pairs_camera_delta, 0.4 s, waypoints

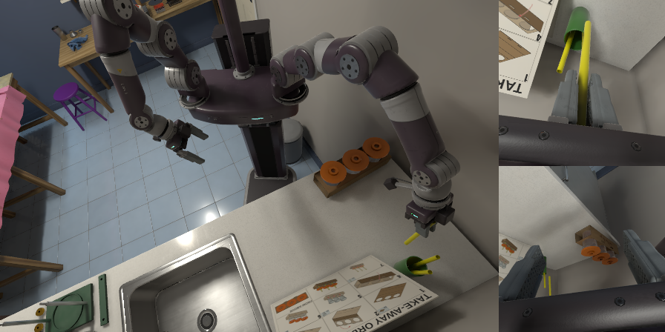R -170 -63 837, 68 37 63, 3 -87 48, 94. L 466 166 618, 37 71 59, 82 -55 16, 15. Base. Camera 998, -18 -49 -85

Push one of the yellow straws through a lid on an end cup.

R: position x=-1 y=-1 z=+0 rotation rx=-0.1 ry=+0.1 rz=+0.0 | L: position x=-24 y=-136 z=+63 rotation rx=+7.1 ry=+4.9 rz=+4.5 grip=-2 | base forward=+0 left=+0 turn_left=+0.0
